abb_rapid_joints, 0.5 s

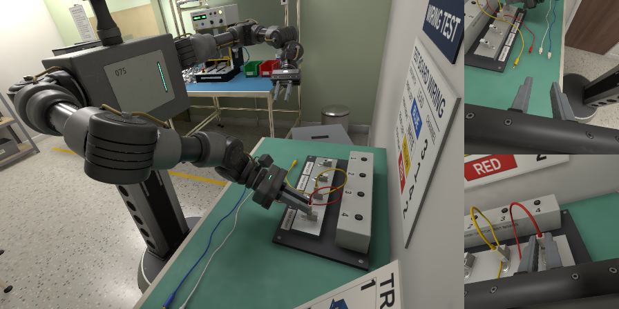R joints 86 11 -119 97 -34 -70 -30, 663 -48 875, 90 8 -42, 9 -100 0, 12. L joints 102 80 -106 110 -48 40 -130, 438 353 985, 8 -78 -62, -100 -10 0, 30. Torso joints 698. Base. Camera 799 -474 1309, -53 67 -52, 83 53 -15
T_ROB_R: MoveAbsJ [86.5,10.6,-118.6,96.7,-34.0,-69.5,-30.0], vmax, fine, tool0;
T_ROB_R: g_MoveTo 11.7;
T_ROB_L: MoveAbsJ [102.2,79.9,-106.4,110.2,-48.2,40.2,-130.3], vmax, fine, tool0;
T_ROB_L: g_MoveTo 30.0;
Set_torso [698.1];
Set_base [0.0,0.0,0.0];

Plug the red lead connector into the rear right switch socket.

T_ROB_R: MoveAbsJ [86.3,9.8,-121.1,95.3,-31.5,-68.1,-30.6], vmax, fine, tool0;
T_ROB_R: g_MoveTo 0.0;
T_ROB_L: MoveAbsJ [102.1,79.6,-106.4,109.9,-48.1,40.3,-130.3], vmax, fine, tool0;
